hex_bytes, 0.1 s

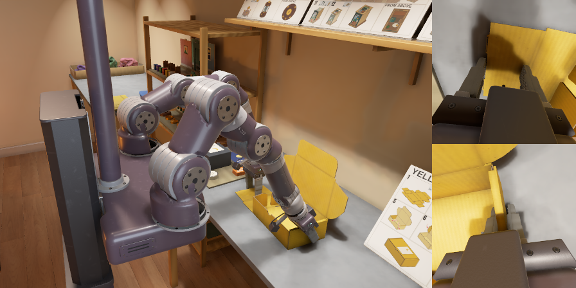R 329 730 918, 50 84 19, 41 -4 -91, 14. L 169 740 1226, 7 100 -5, 42 -7 -90, 60. Base. Camera 756, 1 40 92, 100 -2 0

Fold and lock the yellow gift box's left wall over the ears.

800800800800800800EA580081F8058008008005FE800800800
